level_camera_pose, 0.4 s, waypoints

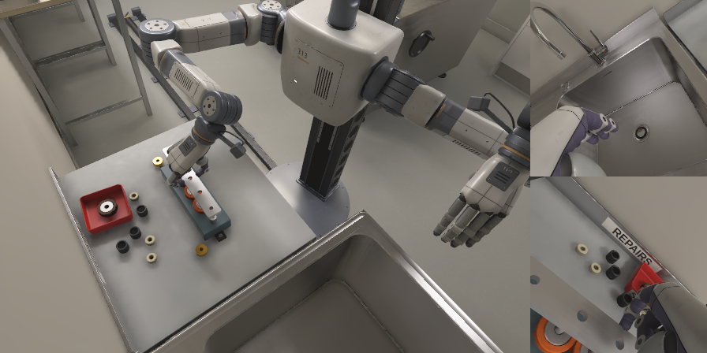R -155 731 507, -5 100 7, -82 0 -58, 19, tips 17 23 107, 18 69 108, 6 45 63, -10 42 56, -22 42 51. L 394 562 330, 0 100 0, 67 0 74, 96, tips 15 12 123, 21 -106 124, 4 -106 125, -13 -107 122, -28 -104 102. Base. Camera 1673, 4 81 58, 100 -5 0
R461683377495600507418500442019t500500500i500500500m500500500r500500500l500500500 L599641333500600500567500574096t500500500i500500500m500500500r500500500l500500500 B500500500

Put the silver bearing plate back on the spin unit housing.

R461684377495600507419500442004t500509496i501489495
